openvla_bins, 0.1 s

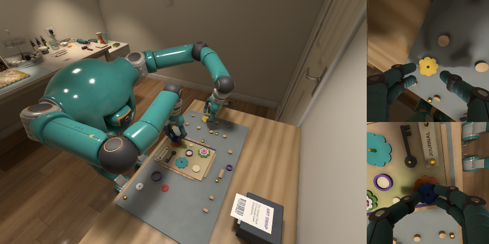R -35 66 797, 2 74 67, -82 -37 44, 20, tips 0 -19 145, 12 18 146, -12 19 146. L 125 -33 901, -18 49 86, -1 87 -50, 38, tips 0 28 145, 12 -27 146, -12 -27 147. Base. Camera 641, -3 -74 -67

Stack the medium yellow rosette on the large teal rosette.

129 129 129 128 124 124 11 128 128 128 128 128 128 128 128 128 128 130 132 129 127 129 68 128 128 128 128 128 128 128 128 128 128 128 128
